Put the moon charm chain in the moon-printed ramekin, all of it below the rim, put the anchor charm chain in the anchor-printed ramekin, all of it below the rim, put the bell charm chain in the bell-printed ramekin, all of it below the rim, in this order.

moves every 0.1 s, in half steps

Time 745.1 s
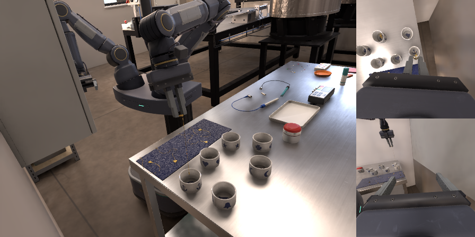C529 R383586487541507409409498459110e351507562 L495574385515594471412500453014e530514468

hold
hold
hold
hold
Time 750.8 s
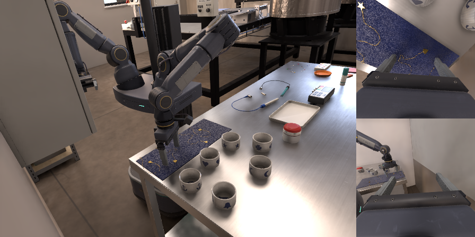C529 R383586487541507409409498459110e351507562 L480635421503600499465500406105e535534456

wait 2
L500502500
L500506500
L500510500
L501510502
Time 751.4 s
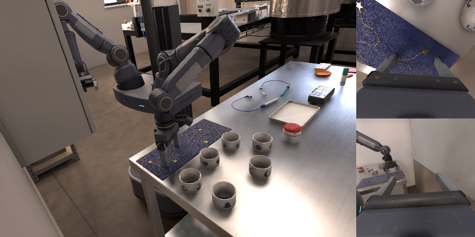C529 R383586487541507409409498459110e351507562 L480636421503600499465500406105e535535455

L501510502
L501498502
hold
hold
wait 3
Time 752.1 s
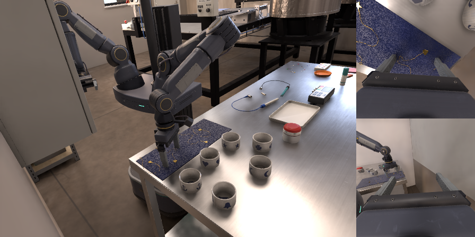C529 R383586487541507409409498459110e351507562 L480636421503600499465500406105e536535455

L501498502500500500460
L501498502500500500460
L501498502500500500460
hold
L501498502500500500460
L501498502500500500468
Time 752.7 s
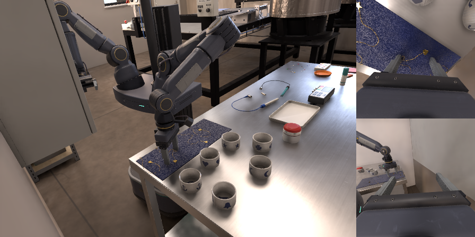C529 R383586487541507409409498459110e351507562 L480636421503600499465500406070e536535455

hold
hold
hold
hold
L498486499
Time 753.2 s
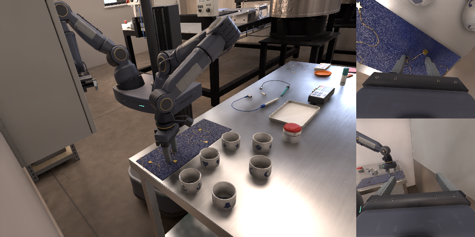C529 R383586487541507409409498459110e351507562 L480636421503600499465500406053e536535455

L493476491500498500500
L476478467500492500500
L459490443498486501500e477532463
L453498434500486500500e475554453
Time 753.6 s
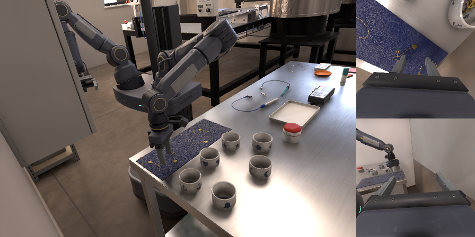C529 R383586487541507409409498459110e351507562 L476633415503600499470500405053e533537452

L459502441500486500500e474550457
L470502459500490500500e479534470
L481500476498494501500e489524482
L491498490
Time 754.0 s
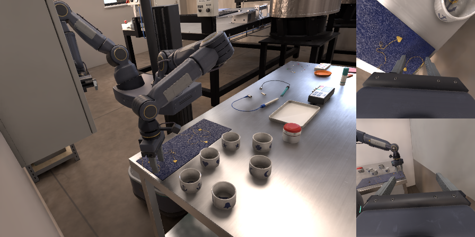C529 R383586487541507409409498459110e351507562 L469633405502600499477500403053e529545445

hold
hold
hold
L501502502
L500504500
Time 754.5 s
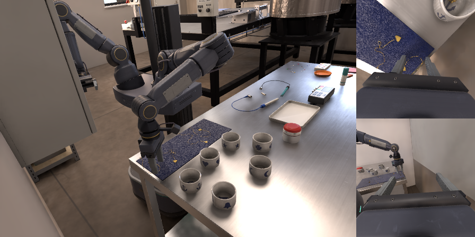C529 R383586487541507409409498459110e351507562 L469634405502600499477500403053e528546445

L500508500
L500508500
L500508500
L500508500
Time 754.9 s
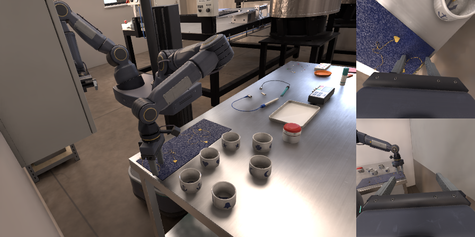C529 R383586487541507409409498459110e351507562 L469636404502600499477500403053e528547444

L500508500
L501508502
L501498502
hold
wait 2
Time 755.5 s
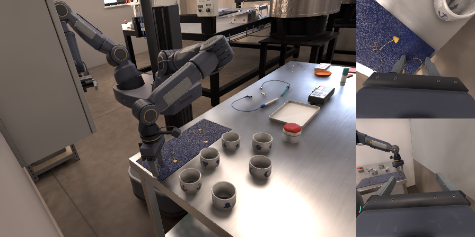C529 R383586487541507409409498459110e351507562 L469636404502600499477500403053e528548444

hold
hold
L501500502
L501500502500500500497
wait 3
L500500500500500500497
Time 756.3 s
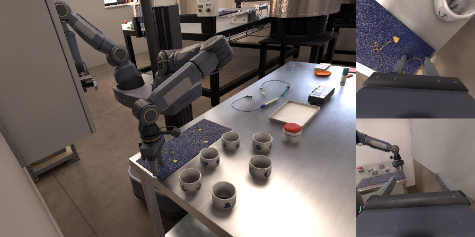C529 R383586487541507409409498459110e351507562 L469636404502600499477500403050e528548444

hold
L501500502500500500497
hold
L501500502500500500497
